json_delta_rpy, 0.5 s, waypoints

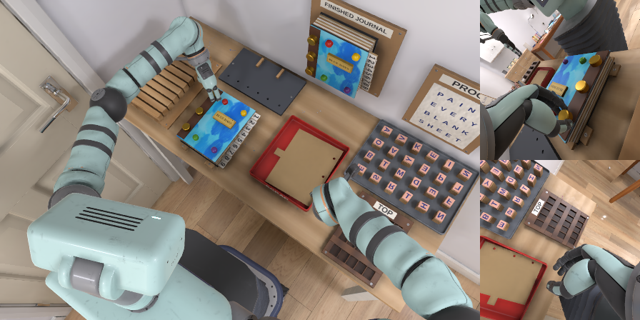R 394 -160 162, 29 64 -71, -28 -65 -71, 20, tips 13 23 104, 20 56 105, 5 56 105. L 550 277 64, 0 0 -100, 43 90 0, 16, tips 14 -25 104, 20 -54 105, 5 -54 105. Base. Camera 163 -223 1029, 24 29 -92, 54 -83 -12

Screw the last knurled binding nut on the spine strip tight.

{"right": {"position": {"x": -0.3, "y": -0.1, "z": 0.2}, "rotation": {"roll": 0.1, "pitch": 0.0, "yaw": 0.0}, "thumb": {"thumb_x": 0.0, "thumb_y": -0.8, "thumb_z": -0.1}, "index": {"index_x": 0.0, "index_y": -0.1, "index_z": 0.0}, "middle": {"middle_x": 0.0, "middle_y": 0.6, "middle_z": -0.2}}, "left": {"position": {"x": -0.7, "y": -1.2, "z": 0.6}, "rotation": {"roll": 0.5, "pitch": 0.2, "yaw": 28.6}, "grip": 0.29, "thumb": {"thumb_x": -0.3, "thumb_y": 4.0, "thumb_z": -0.5}, "index": {"index_x": 0.2, "index_y": -3.8, "index_z": 0.0}, "middle": {"middle_x": -0.1, "middle_y": -3.6, "middle_z": 0.0}}}
